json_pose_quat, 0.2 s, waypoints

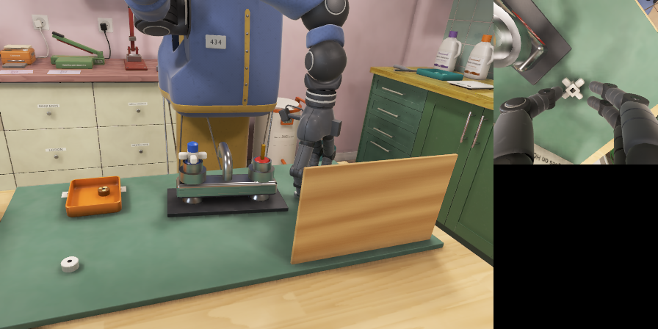R 710 67 53, -2 2 -100, -66 75 3, 45, tips 0 -34 176, 15 33 178, -15 33 178. Base. Camera 1365 -272 410, -88 26 -41, 25 97 6
{"arm": {"position": [0.710, 0.067, 0.053], "rotation": [0.007, 0.355, -0.935, -0.015], "gripper": 0.045, "thumb": [0.000, -0.034, 0.176], "index": [0.015, 0.033, 0.178], "middle": [-0.015, 0.033, 0.178]}, "base": [0.000, 0.000, 0.000]}

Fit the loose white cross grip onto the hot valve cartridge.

{"arm": {"position": [0.710, 0.067, 0.038], "thumb": [0.000, -0.035, 0.176], "middle": [-0.015, 0.032, 0.178]}}
